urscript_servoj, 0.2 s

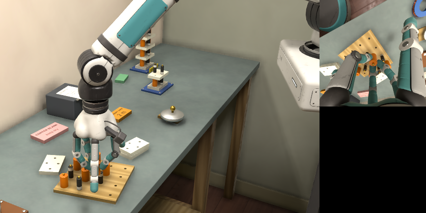R joints -22 56 82 0 42 31, 631 231 86, 0 0 -100, 99 -15 0, 15, tips 0 -15 146, 101 -32 140, 9 13 146, -9 12 145, -101 -33 139. Torso joints 778. Camera 437 1116 673, 5 -90 -43, -100 -8 5
servoj([-0.3837, 0.9720, 1.4330, -0.0040, 0.7362, 0.5400])
rq_move(231)
set_thumb([0.000, -0.015, 0.146])
set_index([0.101, -0.032, 0.140])
set_middle([0.009, 0.013, 0.146])
set_ring([-0.009, 0.012, 0.145])
set_little([-0.101, -0.033, 0.139])
set_torso([0.778])

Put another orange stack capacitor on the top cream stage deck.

servoj([-0.3243, 0.8790, 1.5250, -0.0054, 0.7405, 0.4726])
rq_move(255)
set_thumb([0.000, 0.001, 0.136])
set_index([0.099, -0.032, 0.141])
set_middle([0.000, 0.000, 0.137])
set_ring([-0.001, 0.001, 0.138])
set_little([-0.094, -0.031, 0.143])
